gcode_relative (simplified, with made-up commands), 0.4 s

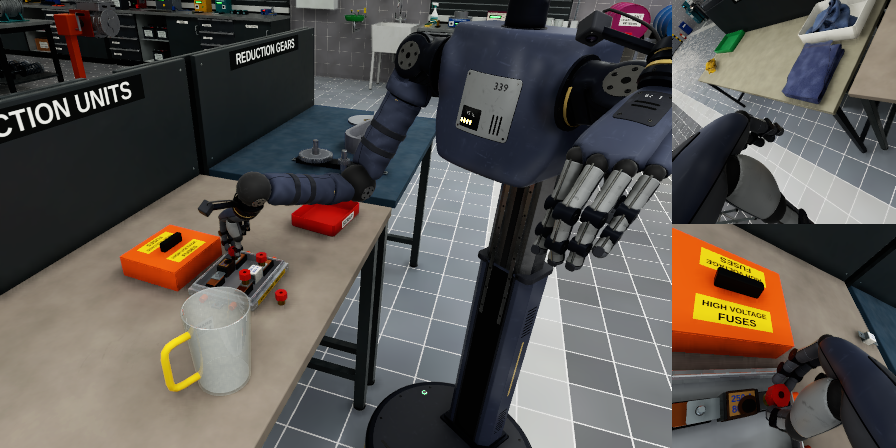R 503 -374 62, 0 0 -100, 0 -100 0, 23, tips 15 27 125, 24 64 126, 6 64 126, -10 40 66, -22 39 60. L 439 371 446, 0 0 -100, -100 0 0, 96, tips 15 12 123, 21 -106 124, 4 -106 125, -13 -107 122, -28 -104 102. Base. Camera 864 550 659, -51 -71 -48, -82 58 2

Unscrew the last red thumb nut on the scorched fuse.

T1 G91 G1 X-0.5 Y-0.2 Z-1.0 A0.2 B0.0 C47.1 S4.9
T1 M100 (thumb) 0.4 14.2 -4.3
T1 M100 (index) -1.0 -7.5 -1.6
T1 M100 (middle) 0.0 -7.5 -2.8
T1 M100 (ring) 0.1 -0.1 -4.1
T1 M100 (little) 1.3 0.8 -4.5
